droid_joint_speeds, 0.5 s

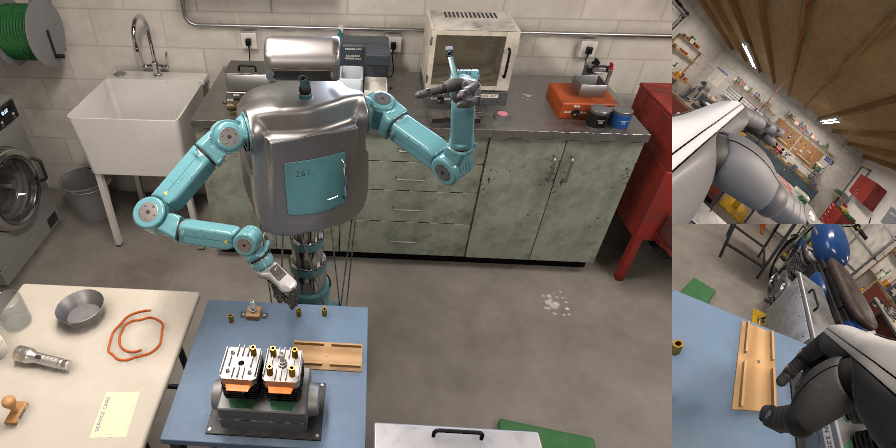R joints 31 58 -56 126 36 -55 28, 382 -187 919, 0 -1 -100, 81 58 0, 15, tips 16 25 124, 15 68 125, 7 43 75. L joints 75 22 -4 108 56 -69 85, 512 151 1552, 27 -96 5, -92 -28 -27, 96, tips 15 12 123, 21 -106 124, 4 -106 125. Torso joints 393. Base. Camera 1383 -418 2015, -73 28 -62, 36 93 0

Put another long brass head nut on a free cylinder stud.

[-0.35, -0.25, -0.23, -0.07, -0.55, 0.14, 0.00, 0.84, 0.000, 0.000, 0.000, 0.000, 0.000, 0.000, 0.000, 0.000, 0.000, 0.00, 0.00, 0.00, 0.00, 0.00, 0.00, 0.00, 0.00, 0.000, 0.000, 0.000, 0.000, 0.000, 0.000, 0.000, 0.000, 0.000, 0.000, 0.000, 0.000, 0.000]
